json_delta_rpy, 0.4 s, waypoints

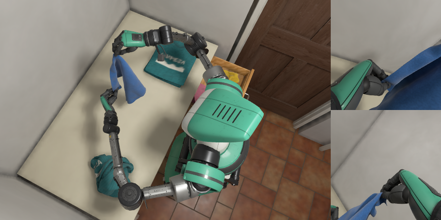R 544 -159 1319, 62 28 -73, 67 29 68, 0, tips 13 42 125, 21 50 125, 6 51 126, -13 47 122, -28 49 110. L 575 -100 1069, -19 -97 -16, -98 19 0, 0, tips 15 -42 124, 22 -50 126, 6 -48 126, -12 -47 122, -28 -49 109. Base. Camera 188 344 2187, 9 -34 -93, -95 -30 2

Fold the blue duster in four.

{"right": {"position": {"x": -5.3, "y": -18.3, "z": -17.5}, "rotation": {"roll": -2.6, "pitch": 6.5, "yaw": 8.5}, "thumb": {"thumb_x": 7.2, "thumb_y": 39.8, "thumb_z": -22.1}, "index": {"index_x": -1.8, "index_y": -19.4, "index_z": -9.8}, "middle": {"middle_x": -0.4, "middle_y": -13.2, "middle_z": -7.1}, "little": {"little_x": 0.5, "little_y": 0.4, "little_z": 0.0}}, "left": {"position": {"x": -24.8, "y": 43.4, "z": 4.8}, "rotation": {"roll": 2.1, "pitch": -0.5, "yaw": 16.2}, "thumb": {"thumb_x": 5.3, "thumb_y": -35.8, "thumb_z": -20.5}, "index": {"index_x": -3.1, "index_y": 22.6, "index_z": -10.8}, "middle": {"middle_x": -0.7, "middle_y": 11.9, "middle_z": -6.8}, "ring": {"ring_x": 0.0, "ring_y": 0.1, "ring_z": 0.0}, "little": {"little_x": 0.1, "little_y": 0.0, "little_z": 0.0}}, "base": {"forward": 0.0, "left": -0.1, "turn_left": 0.0}}
